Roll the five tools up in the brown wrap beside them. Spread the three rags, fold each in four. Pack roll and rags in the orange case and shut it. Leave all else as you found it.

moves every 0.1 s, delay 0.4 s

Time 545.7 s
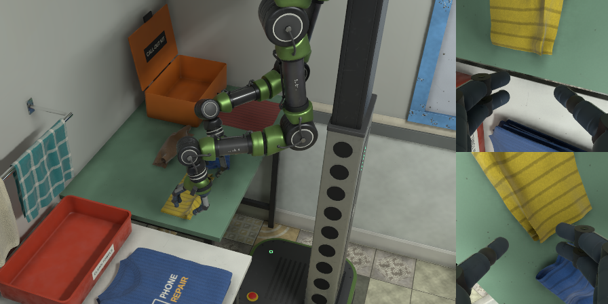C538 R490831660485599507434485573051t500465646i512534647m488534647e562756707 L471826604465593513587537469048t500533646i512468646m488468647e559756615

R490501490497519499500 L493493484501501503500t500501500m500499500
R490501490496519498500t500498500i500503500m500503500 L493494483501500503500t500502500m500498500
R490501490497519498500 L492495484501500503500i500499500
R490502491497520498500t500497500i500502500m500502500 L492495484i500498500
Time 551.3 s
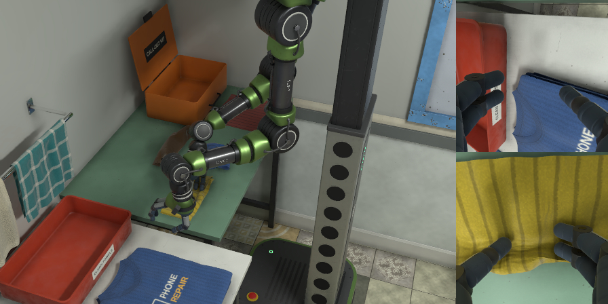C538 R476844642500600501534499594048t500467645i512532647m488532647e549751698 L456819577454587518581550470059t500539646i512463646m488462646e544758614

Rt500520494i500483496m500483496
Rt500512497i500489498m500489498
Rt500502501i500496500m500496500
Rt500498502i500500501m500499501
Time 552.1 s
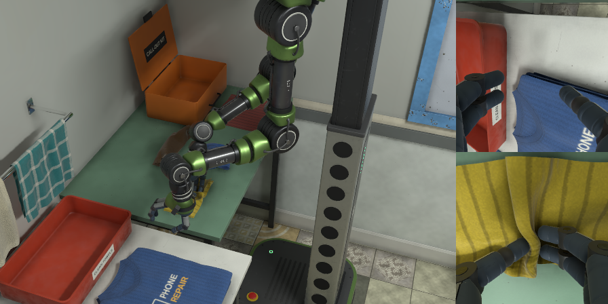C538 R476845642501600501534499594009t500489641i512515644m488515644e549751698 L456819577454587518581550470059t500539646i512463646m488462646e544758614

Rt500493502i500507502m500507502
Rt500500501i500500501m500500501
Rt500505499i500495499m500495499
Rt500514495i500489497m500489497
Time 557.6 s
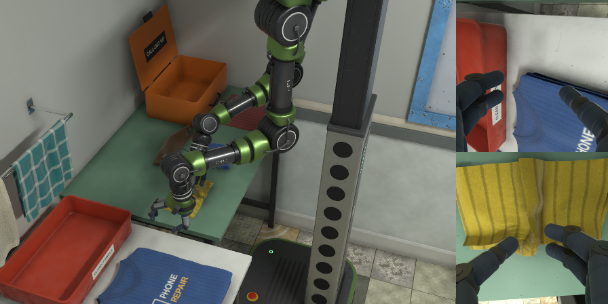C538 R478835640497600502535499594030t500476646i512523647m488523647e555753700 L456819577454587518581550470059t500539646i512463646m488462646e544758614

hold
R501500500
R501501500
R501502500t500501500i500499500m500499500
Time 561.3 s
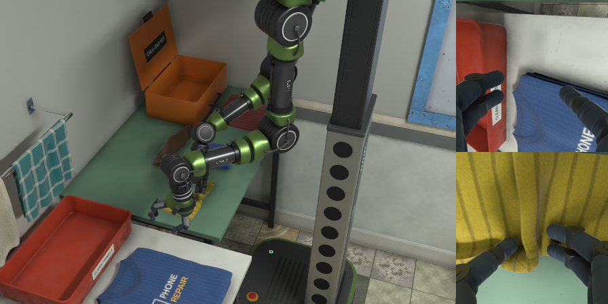C538 R478845640500600501535499594027t500478644i512522646m488522645e550751697 L456819577454587518581550470059t500539646i512463646m488462646e544758614

Rt500503501
Rt500501501i500498500m500497500
Rt500507498i500493498m500492498
Rt500509497i500491497m500490497
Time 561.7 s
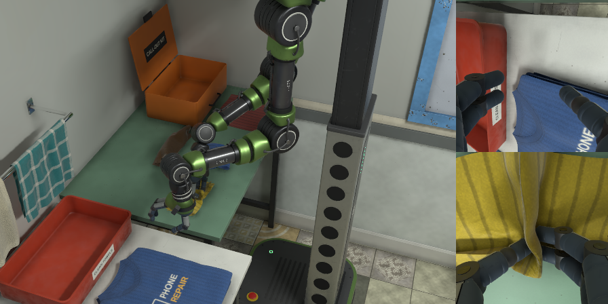C538 R478845640500600501535499594001t500492640i512511643m488511643e550751697 L456819577454587518581550470059t500539646i512463646m488462646e544758614

R502502501500502500500t500510496i500489496m500489496
R502502501500505500500t500511495m500489496
R502502501500509500500i500488496m500488496
R502502501500512500500
R502503501500514500500m500488495
R502503500500515501500t500512495i500488495
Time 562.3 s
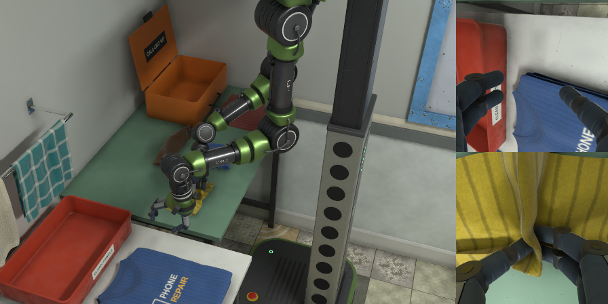C538 R478845640500600501536499593000t500493641i512510644m488510644e550751697 L456819577454587518581550470059t500539646i512463646m488462646e544758614

R502503500500512501500
hold
R502503501500503500500m500488495
Rt500513494
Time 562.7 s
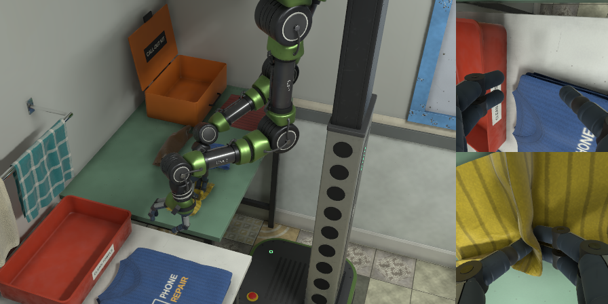C538 R478844640501600501549499587000t500492641i512510645m488509645e551751698 L456819577454587518581550470059t500539646i512463646m488462646e544758614

hold
hold
R503499501500500501500
R503495501501500503500
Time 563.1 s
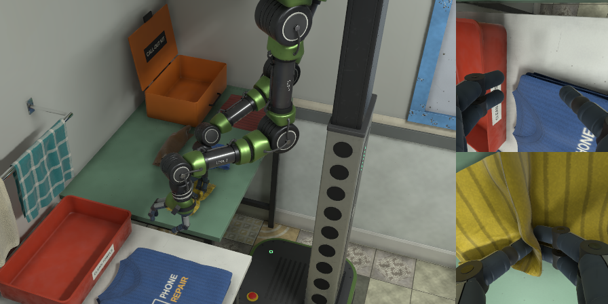C538 R478844640500600501556499583000t500492642i512510645m488509645e553752698 L456819577454587518581550470059t500539646i512463646m488462646e544758614

R503489500502500506500
R502483499502500508500m500488495
R501480498502500508500
R501479498502500508500
R499479497502501507500m500488495
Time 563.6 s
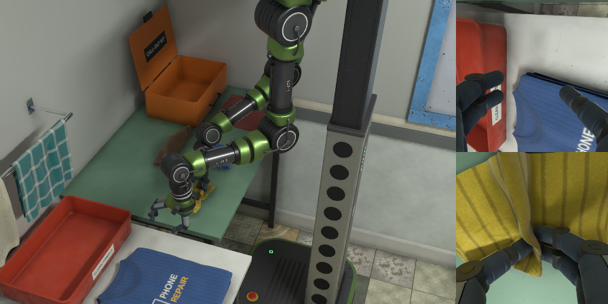C538 R478844640498600502556499583000t500493642i512510645m488509645e554752698 L456819577454587518581550470059t500539646i512463646m488462646e544758614

R499480496502500507500
R498480495502500506500
R498481495502500506500
R498481494502500506500i500487495
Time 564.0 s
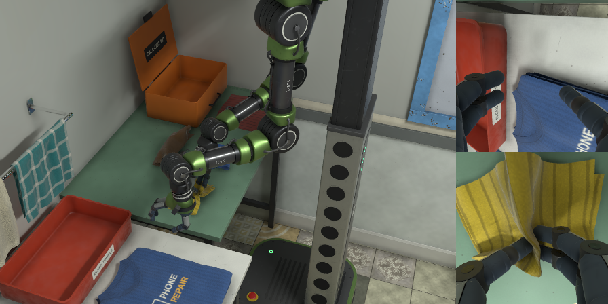C538 R478837639489599504556503583000t500493642i512510645m488509645e559754700 L456819577454587518581550470059t500539646i512463646m488462646e544758614

R498481493502500506500
R497482492501500505500
R497483490500500505500m500488495
R496484489499500505500
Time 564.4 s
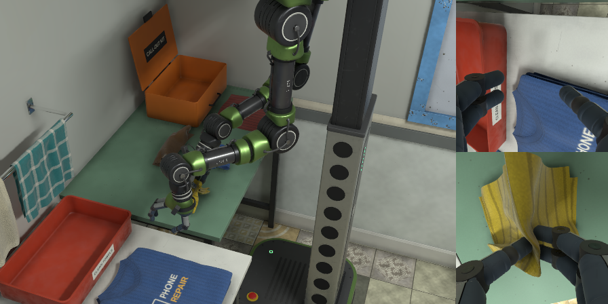C538 R477829637480598507556505583000t500493642i512510645m488509645e562755701 L456819577454587518581550470059t500539646i512463646m488462646e544758614

R496485488499500504500
R496485487499500504500
R496486487499500503500
R497488489499500503500i500487494
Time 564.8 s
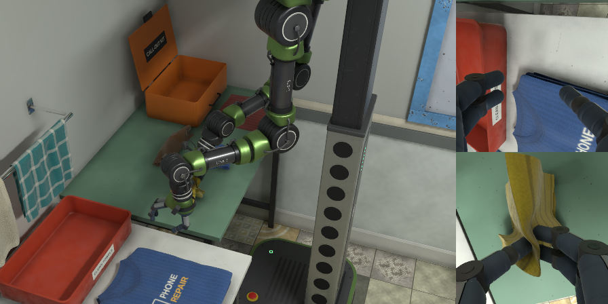C538 R475823633474596508555508583000t500493642i512509645m488508645e562755700 L456819577454587518581550470059t500539646i512463646m488462646e544758614

R497490492
R499494495499500502500
R500497498
hold
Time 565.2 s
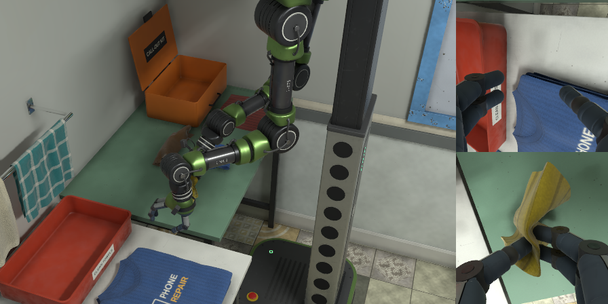C538 R473819629471595507555511583000t500493642i512509645m488508645e562754699 L456819577454587518581550470059t500539646i512463646m488462646e544758614

hold
hold
hold
R502499501
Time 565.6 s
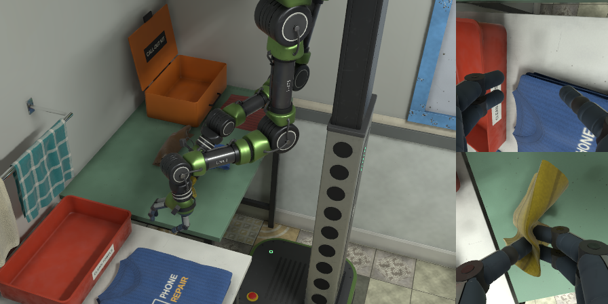C538 R472817627469595506555512583000t500493642i512509645m488508645e561754698 L456819577454587518581550470059t500539646i512463646m488462646e544758614

hold
hold
hold
hold
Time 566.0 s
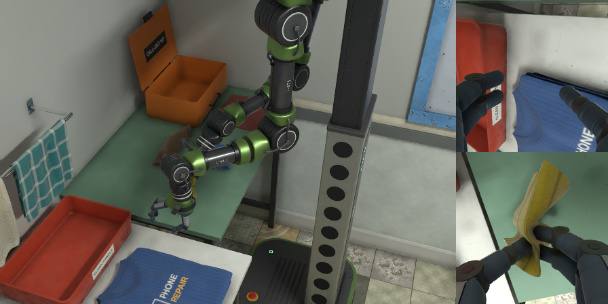C538 R472817628469595506555512583000t500493642i512509645m488508645e561754698 L456819577454587518581550470059t500539646i512463646m488462646e544758614

hold
hold
hold
hold
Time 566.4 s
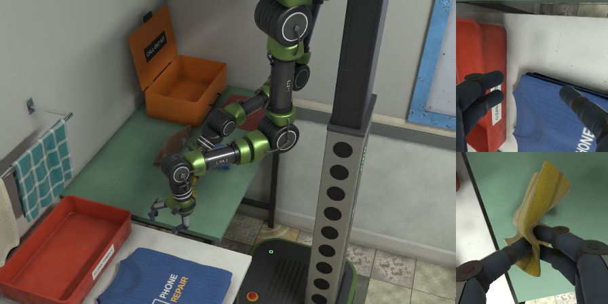C538 R473817628469595506555513583000t500493642i512509645m488508645e561754698 L456819577454587518581550470059t500539646i512463646m488462646e544758614

hold
hold
hold
hold
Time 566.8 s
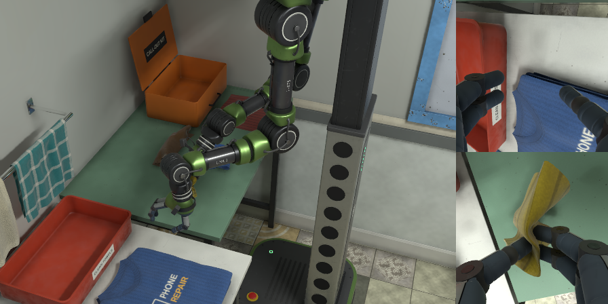C538 R473817628469595506555512583000t500493642i512509645m488508645e561754698 L456819577454587518581550470059t500539646i512463646m488462646e544758614

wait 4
R501501501500498500500
R501503501500495500500
R501507502501491500500
R502509503500488500500
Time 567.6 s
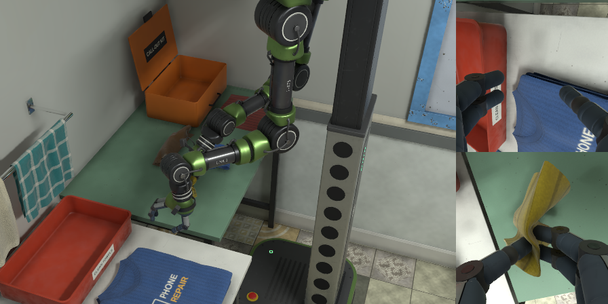C538 R473817628469595506555512583000t500493642i512509645m488508645e561754698 L456819577454587518581550470059t500539646i512463646m488462646e544758614

R503511505499488500500
R505512508497489501500
R506512511495491501500
R507512514494493502500
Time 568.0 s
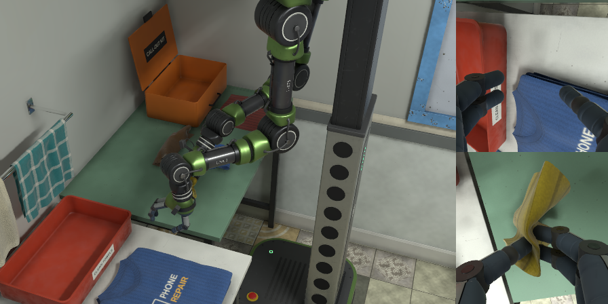C538 R473819628469595505549512587000t500493642i512509645m488508645e561754699 L456819577454587518581550470059t500539646i512463646m488462646e544758614

R507510515493495501500
R508509517492497501500
R508508517491498501500
R508508517491499501500
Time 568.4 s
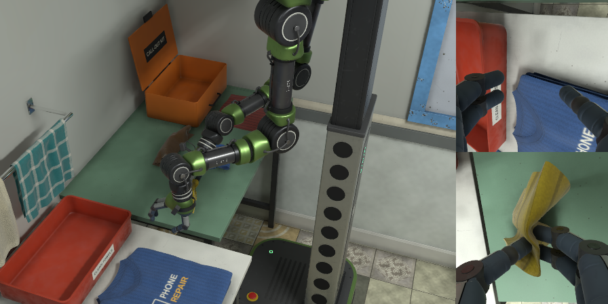C538 R474823630468595497537516592000t500492642i512509645m488508645e563755702 L456819577454587518581550470059t500539646i512463646m488462646e544758614

R508509517492499501500t500514493
R508508517492499501500
R508509517492499500500
R508509517492499500500
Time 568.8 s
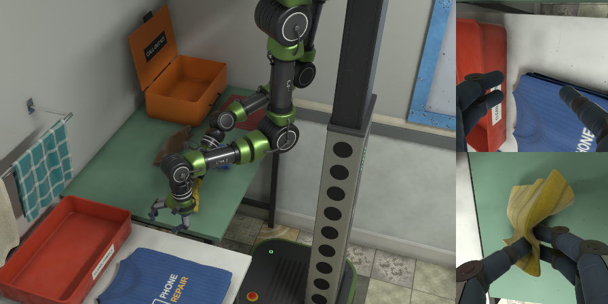C538 R476827636467593486533525591000t500492642i512509645m488508645e568757707 L456819577454587518581550470059t500539646i512463646m488462646e544758614

R509511516492499500500
R509511516492499500500
R509511516492498499500
R508510516493498500500
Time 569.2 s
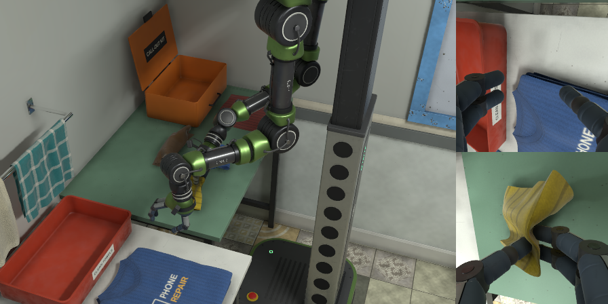C538 R479830641467592477532534589000t500492642i512509645m488508645e573757712 L456819577454587518581550470059t500539646i512463646m488462646e544758614

R507510516493498500500
R507510516493499500500
R507510516493498499500
R508510516494498499500
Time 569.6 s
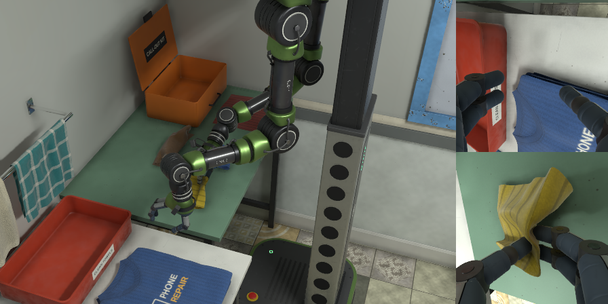C538 R481834647468589467530542585000t500492642i512509645m488508645e576758714 L456819577454587518581550470059t500539646i512463646m488462646e544758614

R508509516494498499500
R508508516495498499500
R507507514496499499500
R506505511497499499500
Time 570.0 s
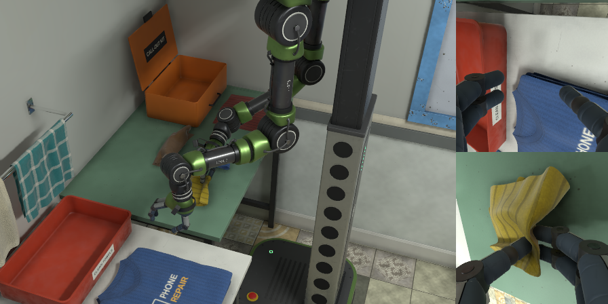C538 R484838653470586458529550582000t500492642i512509645m488508645e578758715 L456819577454587518581550470059t500539646i512463646m488462646e544758614

hold
hold
hold
hold
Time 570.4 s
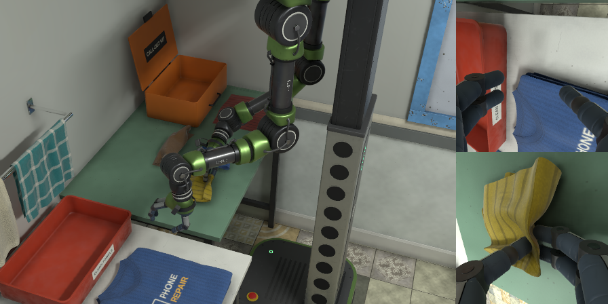C538 R486840657471584453528554579000t500492642i512509645m488508645e578758716 L456819577454587518581550470059t500539646i512463646m488462646e544758614

Rt500512494i500489495m500489495
Rt500504499i500496498m500497498
Rt500494503i500504501m500505501
Rt500491503i500507501m500508501
Rt500490503i500507501m500508502
Rt500494501i500504501m500504501
R501499501501500499500t500494500i500505500m500505500
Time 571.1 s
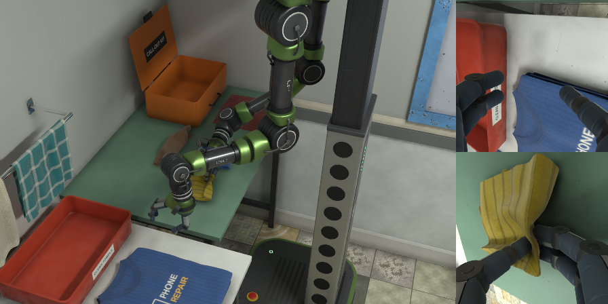C538 R487841658472583453528554579000t500492642i512509645m488508645e578758716 L456819577454587518581550470059t500539646i512463646m488462646e544758614

R502499503502500498500t500496500i500504500m500504500
R503497505503499496500t500493500i500508500m500508500
R504496508505499495500t500494500
R504494510507499494500t500493500i500507500m500507500
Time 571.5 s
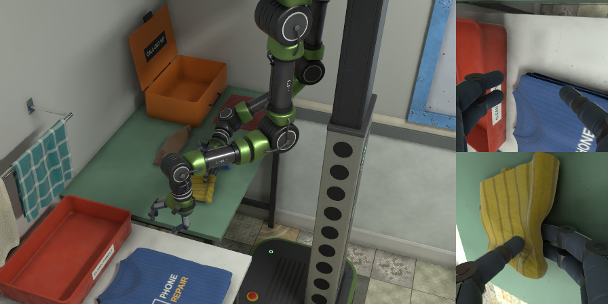C538 R487841658472583453528554579016t500483645i512516646m488516647e578758716 L456819577454587518581550470059t500539646i512463646m488462646e544758614

R505492512509499495500t500495500i500505500m500505500
R505489512510499495500t500495500i500505500m500505500
R505488512510500496500
R504487511509500497500t500496500i500504500m500504500
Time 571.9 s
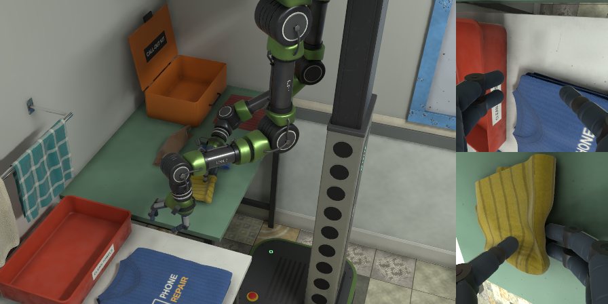C538 R487840660476586455529550581030t500476645i512523647m488523647e579758716 L456819577454587518581550470059t500539646i512463646m488462646e544758614

R505487511509500497500
R505486511508500498500t500497500i500504500m500504500
R505486511508499498500
R505487511507499499500t500496500i500504500m500504500
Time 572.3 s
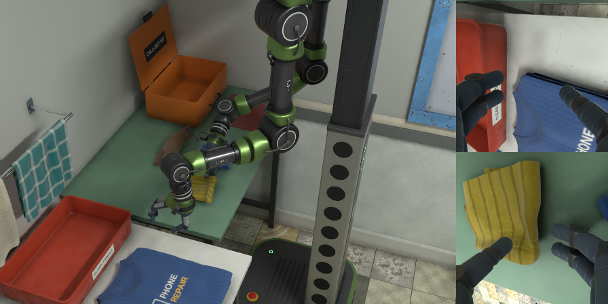C538 R489837664482592465532539587042t500470645i512529647m488529647e582758716 L456819577454587518581550470059t500539646i512463646m488462646e544758614

R505487511506499499500t500497500
R505487511506499499500t500496500i500504500m500504500
R505487511506499499500
R505488510506499499500t500497500i500503500m500503500
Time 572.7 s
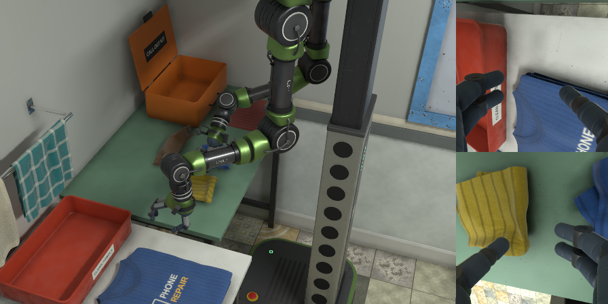C538 R490832668485596476532528590050t500466645i512533647m488533647e585758717 L456819577454587518581550470059t500539646i512463646m488462646e544758614

R504490508505499499500
R503493506t500499500
hold
hold
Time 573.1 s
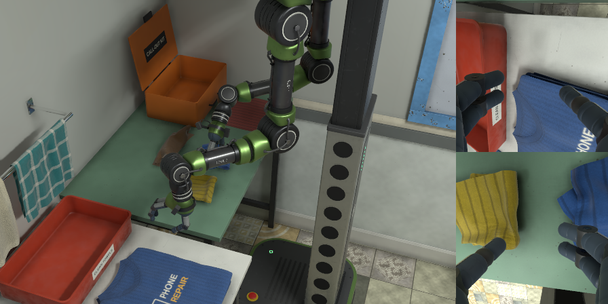C538 R492828672486597482532522592057t500463645i512536647m488536647e587758718 L456819577454587518581550470059t500539646i512463646m488462646e544758614

hold
B500499500
B498493500
B496480500
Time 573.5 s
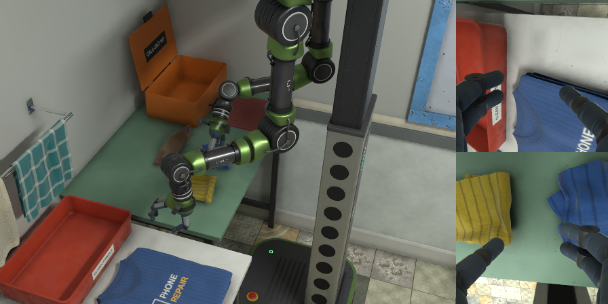C538 R493826674487598486531517594060t500461645i512538647m488538647e588757718 L456819577454587518581550470059t500539646i512463646m488462646e544758614

B493466500
B491454500
B489446499
B488441499
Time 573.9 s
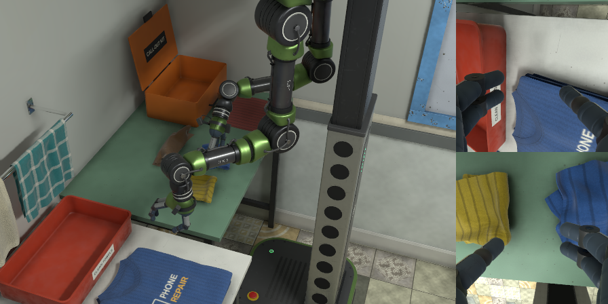C538 R494826676488598487531517594060t500461645i512538647m488538647e590757721 L457819579454587518582549470059t500539646i512463646m488462646e546758617

B488441500
B489446500
B491454500
B493464500
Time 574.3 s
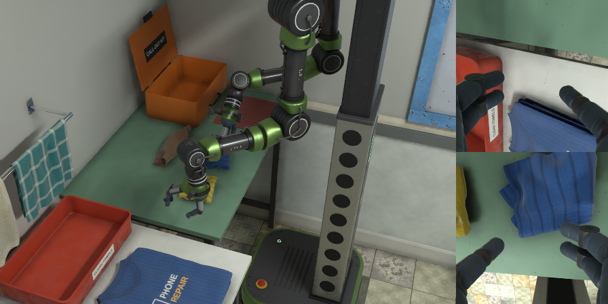C538 R505826695487598486531517593060t500461645i512538647m488538647e599757735 L469818598454587518581550470059t500539646i512463646m488462646e555758631

B495477500
B498491500
hold
hold
